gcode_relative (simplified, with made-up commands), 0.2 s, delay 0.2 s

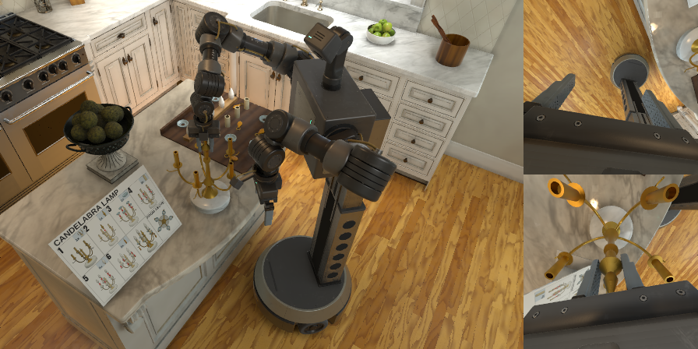R 484 -62 299, 0 -1 -100, -98 19 0, 33. L 360 361 441, 0 0 -100, 0 -100 0, 110. Base. Camera 554 1068 1341, -17 -67 -73, -98 21 4

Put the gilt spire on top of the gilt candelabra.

T1 G91 G1 X-0.8 Y0.0 Z-2.6 A0.0 B0.0 C0.0 S25.1
